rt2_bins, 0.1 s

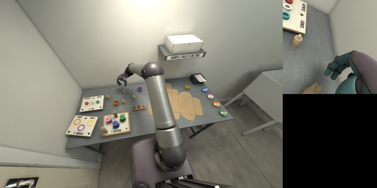R 689 207 132, 0 0 -100, 48 88 0, 38, tips 15 20 124, 24 73 125, 6 74 126, -10 40 66, -21 40 59. Base. Camera 19 141 787, 62 -11 -78, -17 -98 0

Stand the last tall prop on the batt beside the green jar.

0 128 128 128 128 128 128 154 128 128 128 128 128 128 128 128 128 128 128 128 128 128 128 128 128 128
